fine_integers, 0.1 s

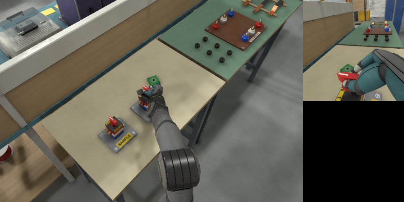R 503 -321 141, 78 0 -63, 0 -100 1, 3, tips 13 28 104, 13 48 106, 6 38 53. Base. Camera 62 131 950, 39 -42 -82, -72 -69 1
50279,-32052,14134,28297,70,13500,257,1259,2758,10424,1329,4771,10594,572,3779,5300,0,0,0

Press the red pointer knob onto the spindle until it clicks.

50557,-32167,13890,28341,269,13649,0,1466,4161,9947,1549,3394,10050,572,3776,5284,-8,23,-1
